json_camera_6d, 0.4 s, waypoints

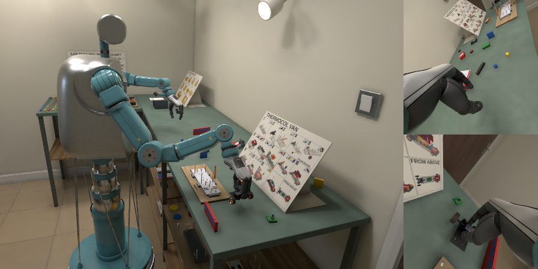R 140 214 977, -4 94 35, 47 32 -82, 7, tips 15 31 124, 15 63 125, 6 44 69. L -158 -109 1678, -4 94 35, -89 -19 41, 24, tips 15 -19 124, 15 -74 126, 6 -44 74. Base. Camera 600, 4 -94 -35
{"right": {"position": [0.140, 0.214, 0.977], "rotation": [0.881, -0.133, 0.455, 0.472, 0.323, -0.820], "gripper": 0.007, "thumb": [0.015, 0.031, 0.124], "index": [0.015, 0.063, 0.125], "middle": [0.006, 0.044, 0.069]}, "left": {"position": [-0.158, -0.109, 1.678], "rotation": [-0.452, 0.294, -0.842, -0.891, -0.192, 0.411], "gripper": 0.024, "thumb": [0.015, -0.019, 0.124], "index": [0.015, -0.074, 0.126], "middle": [0.006, -0.044, 0.074]}, "base": [0.000, 0.000, 0.000]}

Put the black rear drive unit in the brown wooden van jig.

{"right": {"position": [0.135, 0.171, 0.973], "rotation": [0.702, -0.222, 0.677, 0.711, 0.267, -0.650], "gripper": 0.000, "thumb": [0.015, 0.038, 0.122], "index": [0.016, 0.055, 0.123], "middle": [0.006, 0.044, 0.064]}, "left": {"position": [-0.158, -0.110, 1.678], "rotation": [-0.439, 0.298, -0.848, -0.898, -0.187, 0.399], "gripper": 0.025, "thumb": [0.015, -0.019, 0.124], "index": [0.015, -0.074, 0.126], "middle": [0.007, -0.043, 0.075]}, "base": [0.000, -0.001, 0.000]}
